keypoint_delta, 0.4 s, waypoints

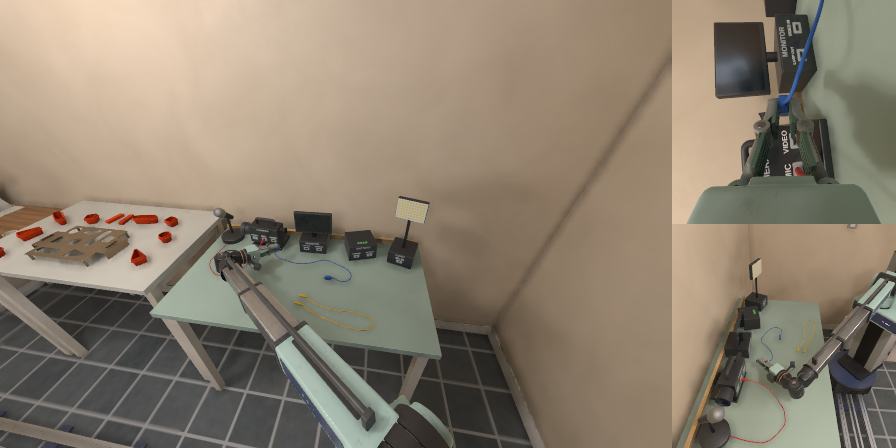R -294 728 857, 79 16 60, -11 99 -12, 11. Base. Camera 819, 0 57 82, 100 0 0

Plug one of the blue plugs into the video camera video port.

R441540543517473471524452479 B500500500
